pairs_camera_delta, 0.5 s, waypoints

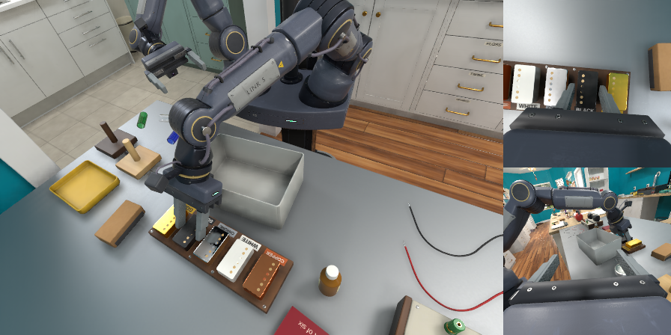R -178 -237 685, 63 62 -46, -77 58 -26, 110. L -125 122 539, -13 89 44, -83 -34 44, 46. Camera 502, -12 -67 -74

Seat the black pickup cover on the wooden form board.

R: position x=+0 y=+0 z=+0 rotation rx=+0.0 ry=+0.0 rz=+0.1 | L: position x=+0 y=-33 z=-25 rotation rx=-1.4 ry=-0.6 rz=+0.7
